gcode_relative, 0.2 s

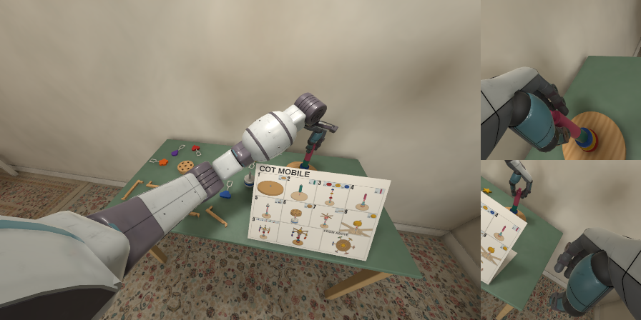R 617 -409 362, 0 0 -100, 92 39 0, 38, tips 21 29 153, 34 87 154, 9 87 154. L 897 51 187, 0 1 -100, -97 26 0, 20, tips 21 -39 153, 34 -79 154, 8 -79 154. Base. Head 30 42. Camera 218 41 646, 64 37 -67, 50 -87 0

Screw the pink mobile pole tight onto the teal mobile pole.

T2 G91 G1 X0.2 Y1.7 Z-0.2 A0.1 B0.4 C-20.5 S5.0
